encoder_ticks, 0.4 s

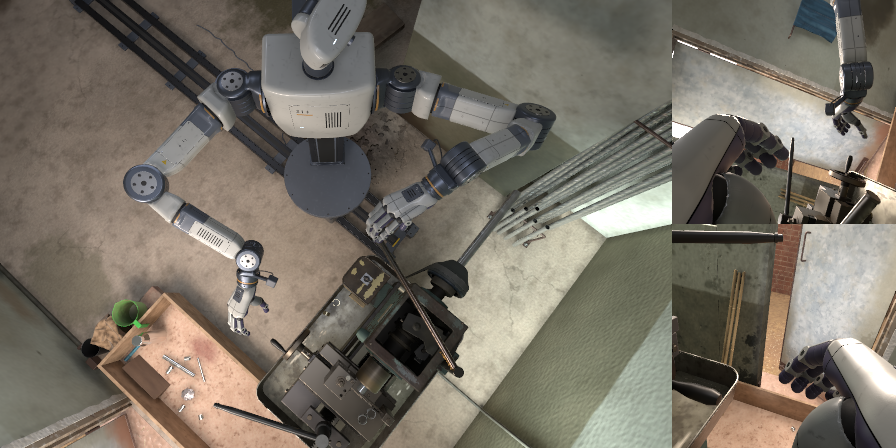R joints 94 44 -112 102 -157 64 -45, 687 -209 205, 51 25 -82, 72 -64 26, 69, tips 15 5 124, 21 89 125, 4 89 126, -12 90 122, -28 91 109. L joints 106 68 -67 120 111 -55 -25, 463 158 507, 54 -22 -81, -14 93 -34, 70, tips 15 -4 124, 21 -89 126, 4 -89 125, -13 -90 121, -28 -91 109. Torso joints 727. Camera 616 36 1408, -18 0 -98, 2 100 0
3120,2546,770,3210,267,2772,1531,69,15,5,124,21,89,125,4,89,126,-12,90,122,-28,91,109,3255,2824,1291,3418,3310,1419,1761,70,15,-4,124,21,-89,126,4,-89,125,-13,-90,121,-28,-91,109,727

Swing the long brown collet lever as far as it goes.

3120,2546,770,3210,268,2772,1531,69,15,5,124,21,89,126,4,89,126,-12,90,122,-27,91,109,3296,2819,1284,3402,3334,1397,1763,70,15,-4,124,21,-89,125,4,-89,125,-13,-90,122,-28,-92,108,727
